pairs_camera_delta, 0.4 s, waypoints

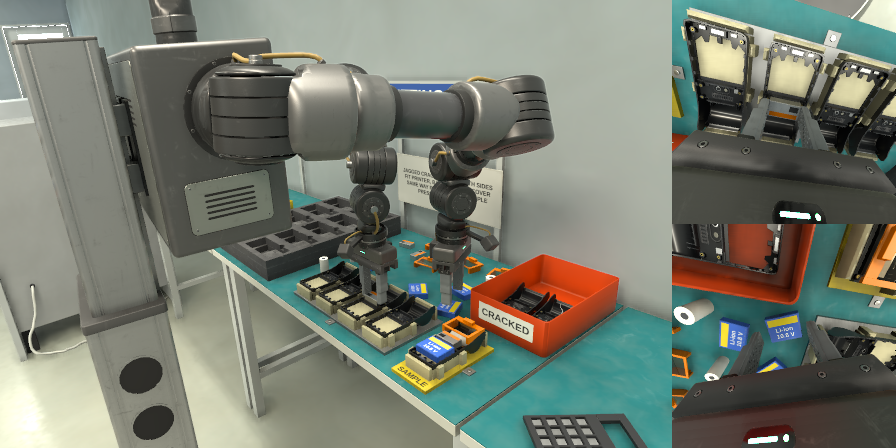R 250 145 1019, 8 94 34, -53 33 -78, 61. L 83 152 1035, 8 94 34, -58 -24 78, 41. Base. Camera 553, -8 -94 -34

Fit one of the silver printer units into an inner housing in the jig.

R: position x=+1 y=+1 z=+1 rotation rx=+0.0 ry=+0.0 rz=+0.1 | L: position x=+1 y=+12 z=+4 rotation rx=-0.3 ry=-0.1 rz=+0.2 grip=-10 | base forward=+0 left=+0 turn_left=+0.0
